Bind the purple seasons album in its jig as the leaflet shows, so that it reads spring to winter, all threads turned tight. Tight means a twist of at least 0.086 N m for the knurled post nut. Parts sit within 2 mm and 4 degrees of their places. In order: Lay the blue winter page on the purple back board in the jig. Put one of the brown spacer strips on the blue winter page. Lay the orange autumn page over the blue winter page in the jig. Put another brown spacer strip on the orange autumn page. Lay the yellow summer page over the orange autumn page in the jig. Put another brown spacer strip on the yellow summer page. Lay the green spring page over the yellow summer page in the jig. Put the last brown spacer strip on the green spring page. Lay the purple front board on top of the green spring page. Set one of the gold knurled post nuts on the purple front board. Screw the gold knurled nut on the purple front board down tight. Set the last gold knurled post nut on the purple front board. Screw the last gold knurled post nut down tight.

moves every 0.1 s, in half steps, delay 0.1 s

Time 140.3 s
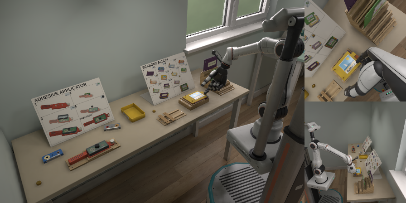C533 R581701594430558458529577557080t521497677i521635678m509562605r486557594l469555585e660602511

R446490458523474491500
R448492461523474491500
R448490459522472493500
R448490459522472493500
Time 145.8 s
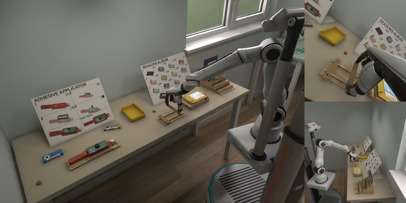C533 R529714564498600502441497581068t522506677i522628678m509562593r486558583l470558575e643603515

R571468571i500493501m500501497r499501497l500501498
R571474573
R571482571m500502498r499502499l500501499
R568492568
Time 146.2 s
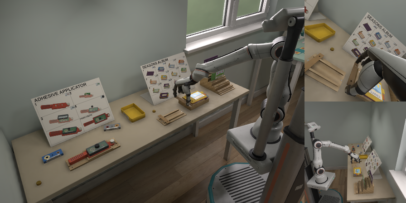C533 R544708580498600502441497580069t522506677i522629678m509563589r486559580l469559573e654602513

R563498562500502498500
R555502554
R544502541
R525498525
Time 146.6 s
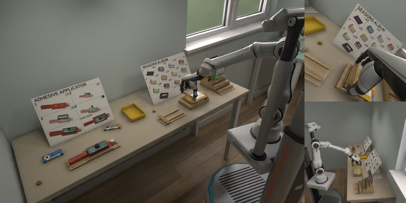C533 R556709591498600501441498581069t522506677i522629678m509564589r485560580l469559572e657602512

R510498509
R502498500500500498500
hold
R502498500
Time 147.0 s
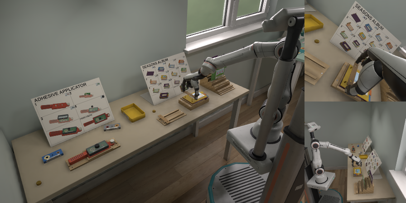C533 R557709593499600501441498581069t522506677i521629678m509564589r485560580l469559572e657602512

hold
hold
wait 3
R499506498
R495514495502500500500
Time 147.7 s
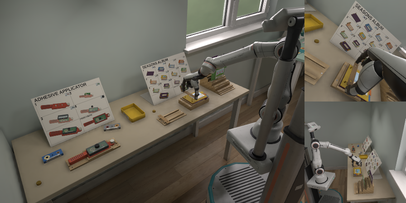C533 R557709593499600502441498581069t522506677i521629678m509564589r485560580l469559572e657602513

R494518492
R494516492502500499500
hold
hold
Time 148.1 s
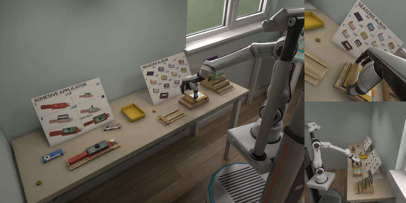C533 R555713591500600503441498581069t522506677i521629678m509564589r485560580l469559572e655602514

hold
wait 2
R502502500
R502506500502502500500
R502506500
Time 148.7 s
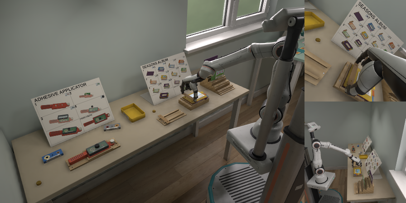C533 R555713592500600503441497581069t522506677i521629678m509564589r485560580l469559572e655602514

R502504499
R502504500
R502504500
R502502500
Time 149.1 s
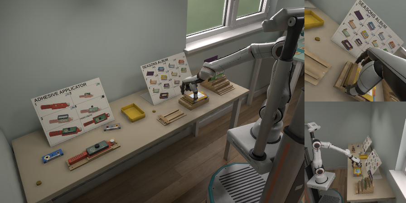C533 R556714592500600504442497581069t522506677i521629678m509564589r485560580l469559572e654602514

hold
hold
R502504499
R502508499
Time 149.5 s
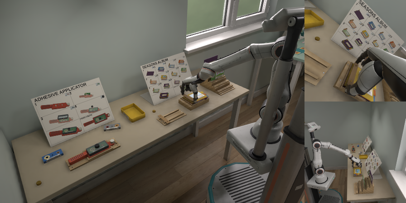C533 R556715592500600504442497581069t522506677i521629678m509564589r485560580l469559572e654602514

R502510500
R502508500t500505500i500494500r500501499
R502506500t500502500i500498500r500500499
Rt500499500i500501500r500499500
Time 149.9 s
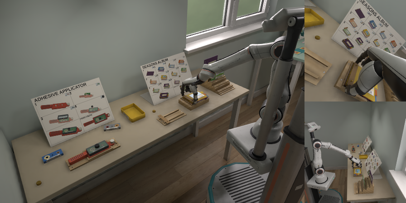C533 R555717592500600504442497581070t522505677i521628678m509564589r485561580l469559572e653602515

Rt500499500i500502500r500499500
Rt500498500i500502500
Rt500498500i500502500r500501500
Rt500496500i500503500
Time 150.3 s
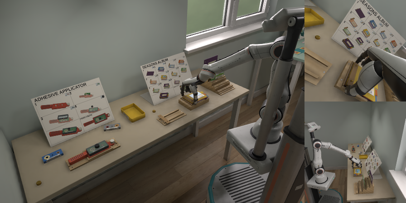C533 R555717592500600504442497581073t521504677i521631678m509564589r486560580l469559572e653602515

Rt500496500i500502500
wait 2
R502496499
R504484501t500501500
R511468507498500501500t500502500i500498500m500498517r500497514l501496512
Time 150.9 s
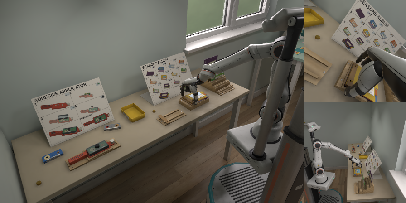C533 R556717591500600504442497581078t521500677i521633678m509564589r486560580l469559572e654602515

R526452519496500507500t500507500i500492500
R544444531495502511500t500511500i500489500l501498510
R558444541493502513500t500511500i500489500
R563450546491502512500t500510500i500489500
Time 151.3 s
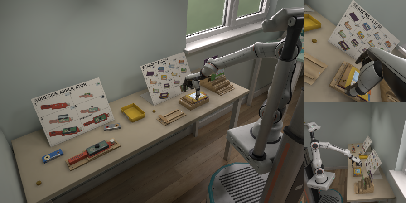C533 R562707596494600501443496582063t522508677i521624678m509562605r486557594l469555584e661602509

R568450549490502514500t500510500i500488500
R570448552490502516500t500509500i500488500
R571444554492500517500t500510500i500488500
R575444557492500517500t500509500i500488500
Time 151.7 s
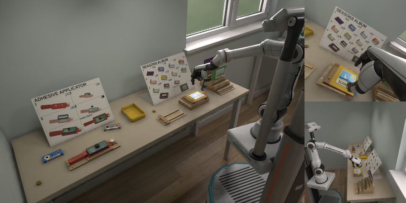C533 R576696607482598494445495583044t522520677i521609678m509562606r486557594l470556585e664602504

R579450558492502517500t500510500i500487500
R581460565492502517500t500510500i500487500
R583474567490502516500t500511500i501487500
R586482572490502516500t500511500i501488500
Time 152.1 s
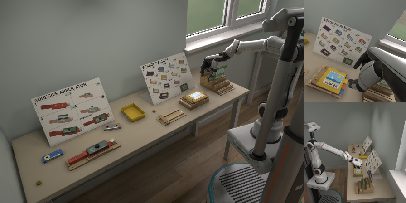C533 R593685620469594488446493584024t522533677i522593678m509562605r486557594l470556585e661602508

R588488572490502516500t500511500i500494500
R589488573490502516500t500512500i500496500
R588490572490502516500t500502499i500495499m500500499r500500499l500500499
R586490572490502516500t500501500i500499500m499500500r500499500l501500500
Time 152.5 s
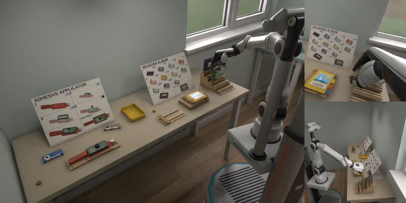C533 R611681636457588482449492585005t522547677i522584679m509562606r486557594l470556585e661603524

R586490572488502516500t500502500m499500500
R584488570488502516500t500504500m500500501
R582492569490502516500m501500500
R578500568490504518500r500501500
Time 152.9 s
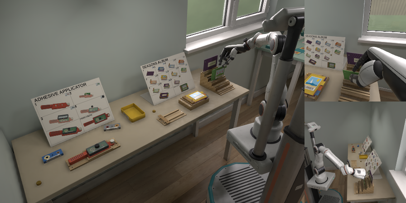C533 R629678651445580476451492587003t522548677i523583678m508562606r486556594l470556585e667608544

R567514563489504520500
R550530555489502520500
R529538542490502518500
R507534520493502511500
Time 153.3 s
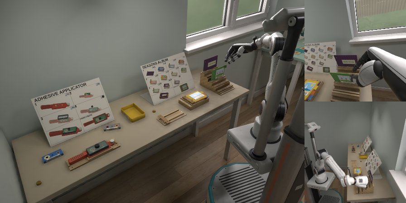C533 R642682664434569471453493588003t522549677i522583678m509562606r486557594l470556585e675619561

R497522505497502505500
R494510499
hold
hold
